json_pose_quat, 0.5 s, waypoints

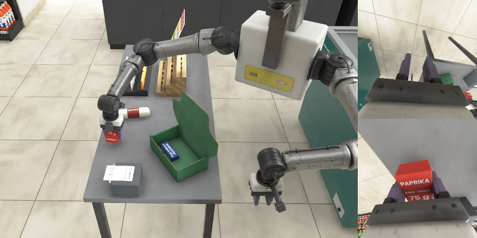R 472 -555 60, 0 0 -100, -37 93 0, 56. L 563 175 189, 0 0 -100, 53 -85 0, 30. Base. Camera 1285 287 1108, -65 -39 -65, -52 85 0
{"right": {"position": [0.472, -0.555, 0.060], "rotation": [0.001, 0.190, -0.982, 0.001], "gripper": 0.056}, "left": {"position": [0.563, 0.175, 0.189], "rotation": [0.001, -0.961, -0.278, 0.001], "gripper": 0.030}, "base": [0.000, 0.000, 0.000]}

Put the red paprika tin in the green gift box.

{"right": {"position": [0.455, -0.361, 0.125], "rotation": [0.000, 0.367, -0.930, 0.002], "gripper": 0.053}, "left": {"rotation": [0.001, -0.961, -0.278, 0.002]}}
